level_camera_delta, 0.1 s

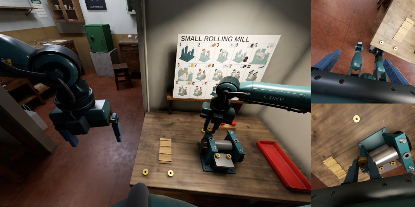R 236 401 333, 0 100 0, 93 0 -38, 24. L -165 281 197, 0 100 -1, 99 0 12, 110. Base. Camera 551, 0 61 79, 100 0 0

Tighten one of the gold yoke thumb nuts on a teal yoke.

R500501500500558500476 L500500500 B500500500
